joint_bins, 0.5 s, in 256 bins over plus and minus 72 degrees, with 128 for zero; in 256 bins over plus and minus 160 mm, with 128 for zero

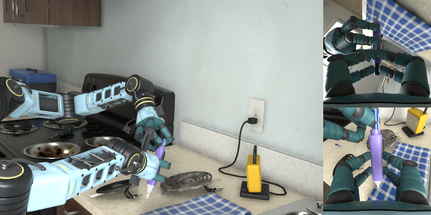R joints 77 8 -86 78 92 -25 81, 519 227 134, 21 88 -43, 95 -28 -11, 16, tips 19 -17 130, 19 16 130, -19 17 131, -19 -16 131. L joints 40 68 -25 106 -79 71 95, 522 253 180, 39 -61 -69, 47 78 -42, 0, tips 19 7 108, 19 -7 108, -19 -11 108, -19 11 109. Torso joints 729. Camera 688 -821 514, -15 97 -19, 99 16 4

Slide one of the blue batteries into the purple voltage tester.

128 128 128 128 128 128 128 3 128 128 128 128 128 128 128 128 128 128 128 128 128 128 128 128 128 128 128 54 128 138 129 128 117 129 128 120 130 128 137 130 128
